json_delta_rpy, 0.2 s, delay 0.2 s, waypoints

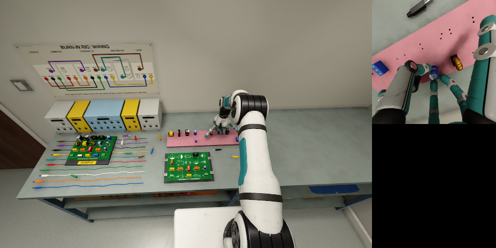R 718 -79 48, 0 0 -100, 98 18 0, 29, tips 0 -22 147, 113 -36 129, 13 18 147, -14 18 147, -112 -36 130. Base. Camera 23 183 921, 66 -3 -75, -4 -100 0

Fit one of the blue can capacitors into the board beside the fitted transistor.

{"arm": {"position": {"x": -0.7, "y": 0.2, "z": -7.1}, "rotation": {"roll": -0.2, "pitch": -0.1, "yaw": -0.5}, "grip": 0.03, "thumb": {"thumb_x": 0.0, "thumb_y": 9.1, "thumb_z": 0.1}, "index": {"index_x": 0.6, "index_y": -0.1, "index_z": 0.4}, "middle": {"middle_x": -4.3, "middle_y": -6.4, "middle_z": 0.2}, "ring": {"ring_x": 5.3, "ring_y": -6.9, "ring_z": 0.2}, "little": {"little_x": -1.5, "little_y": -1.0, "little_z": -1.6}}, "base": {"forward": 0.2, "left": -0.5, "turn_left": 0.0}}
